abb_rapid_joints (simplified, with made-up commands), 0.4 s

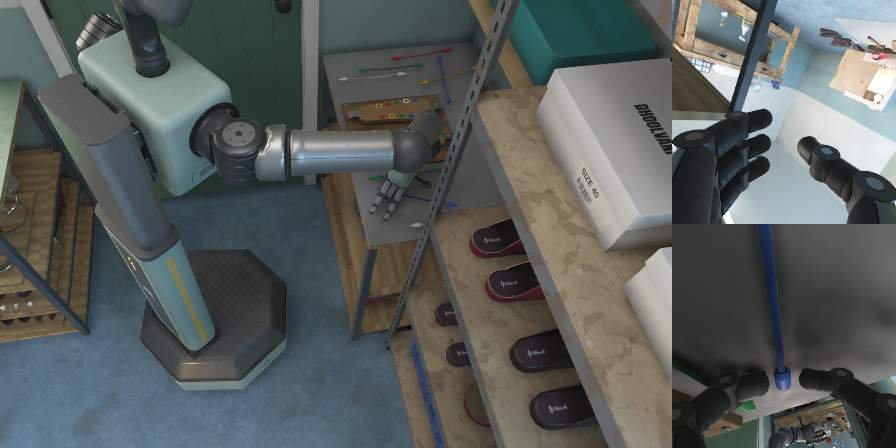R joints 90 45 -124 75 -61 32 -89, 497 -324 784, -27 31 -91, -86 -51 8, 22, tips 0 -20 129, 23 103 129, 0 19 131, -23 103 129. L joints 36 27 -138 66 -68 43 -126, -80 305 652, -99 -9 -6, 11 -95 -30, 22, tips 0 21 145, 23 -19 147, 0 -19 147, -23 -19 147. Torso joints 728. Base. Camera -338 -839 2089, 42 34 -84, 68 -73 4
T_ROB_R: MoveAbsJ [89.5,45.5,-123.8,75.3,-61.0,31.8,-89.1], v10, fine, tool0;
T_ROB_R: g_MoveTo 21.7;
T_ROB_R: Set_thumb [0.0,-20.4,128.7];
T_ROB_R: Set_index [23.0,103.2,128.7];
T_ROB_R: Set_middle [0.0,19.0,130.6];
T_ROB_R: Set_ring [-23.0,103.2,128.7];
T_ROB_L: MoveAbsJ [36.0,26.5,-138.3,66.4,-67.8,43.2,-125.8], v10, fine, tool0;
T_ROB_L: g_MoveTo 21.7;
T_ROB_L: Set_thumb [0.0,20.7,145.1];
T_ROB_L: Set_index [23.0,-18.8,146.8];
T_ROB_L: Set_middle [0.0,-18.8,146.8];
T_ROB_L: Set_ring [-23.0,-18.8,146.8];
Set_torso [727.5];
Set_base [0.0,0.0,0.0];

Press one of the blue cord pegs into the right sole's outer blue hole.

T_ROB_R: MoveAbsJ [89.4,45.2,-123.9,74.6,-61.0,32.1,-89.4], v10, fine, tool0;
T_ROB_R: g_MoveTo 14.6;
T_ROB_R: Set_thumb [0.0,-15.4,128.7];
T_ROB_R: Set_index [23.0,103.3,129.0];
T_ROB_R: Set_middle [0.0,14.0,130.6];
T_ROB_R: Set_ring [-23.0,103.3,129.0];
T_ROB_L: Set_thumb [0.0,21.3,145.1];
T_ROB_L: Set_index [23.0,-18.5,147.0];
T_ROB_L: Set_middle [0.0,-18.5,147.0];
T_ROB_L: Set_ring [-23.0,-18.5,147.0];
Set_base [0.1,-0.2,0.0];
